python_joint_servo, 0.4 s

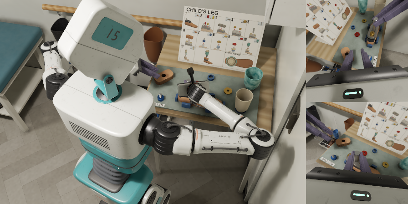R joints 73 64 -85 137 -140 50 52, 469 -117 159, 63 45 -63, 58 -82 0, 20. L joints 67 53 -74 128 -122 55 27, 461 58 146, 45 -54 -71, -77 -64 0, 32. Torso joints 374. Base. Camera -400 -527 1285, 49 35 -80, 51 -86 -7
right.servo_j([1.280, 1.125, -1.491, 2.389, -2.444, 0.875, 0.901])
right.gripper.move(0.020)
left.servo_j([1.166, 0.924, -1.299, 2.237, -2.127, 0.959, 0.477])
left.gripper.move(0.032)
torso.move(0.374)
base.move(0.000, 0.000, 0.000)

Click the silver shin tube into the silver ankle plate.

right.servo_j([1.261, 1.124, -1.496, 2.381, -2.468, 0.862, 0.906])
right.gripper.move(0.009)
left.servo_j([1.166, 0.923, -1.299, 2.234, -2.125, 0.958, 0.475])
